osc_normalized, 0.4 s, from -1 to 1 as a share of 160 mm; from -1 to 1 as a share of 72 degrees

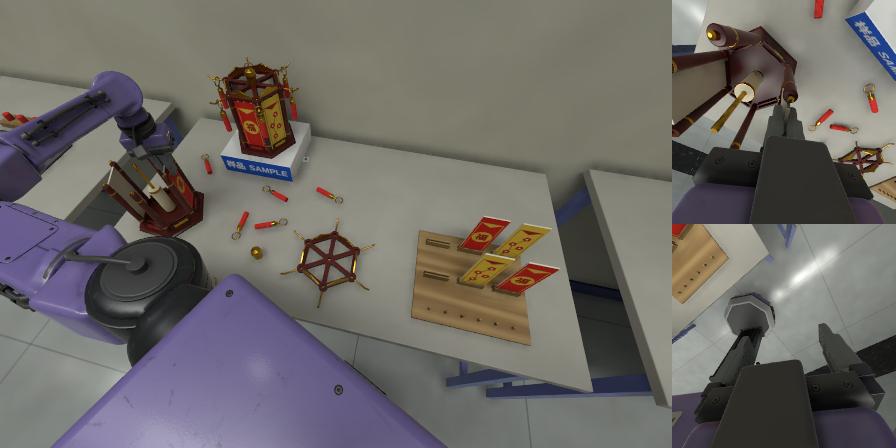R 330 -419 354, 0 0 -100, 0 -100 0, 94. L 251 703 173, 0 0 -100, 77 -64 0, 7. Base. Head 37 57. Camera 105 42 711, 43 33 -84, 61 -80 0

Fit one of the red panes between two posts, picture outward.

[0.000, 0.000, 0.000, 0.000, 0.000, 0.000, -1.00, -0.001, 0.000, -0.070, 0.000, 0.000, 0.000, 0.99, 0.000, 0.000, 0.000, 0.000, 0.000]
